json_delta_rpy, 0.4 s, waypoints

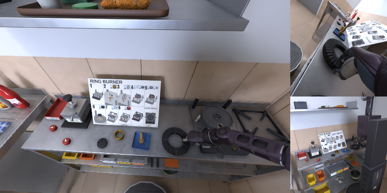R 376 -228 22, 3 11 -99, 25 96 11, 14, tips 13 26 103, 12 68 104, 5 37 53, -9 35 47, -18 35 43. Base. Camera 130 1 676, 67 4 -74, 5 -100 0

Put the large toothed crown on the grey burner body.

{"arm": {"position": {"x": 4.2, "y": -6.3, "z": 81.5}, "rotation": {"roll": 0.1, "pitch": 0.0, "yaw": -8.9}, "grip": 0.00, "thumb": {"thumb_x": 6.8, "thumb_y": 38.2, "thumb_z": -24.1}, "index": {"index_x": 11.2, "index_y": -57.0, "index_z": -35.7}, "middle": {"middle_x": 0.0, "middle_y": 0.0, "middle_z": -0.1}, "ring": {"ring_x": -0.2, "ring_y": 0.2, "ring_z": -0.3}, "little": {"little_x": 0.3, "little_y": 0.0, "little_z": 0.0}}, "base": {"forward": 0.0, "left": 0.2, "turn_left": 0.0}}
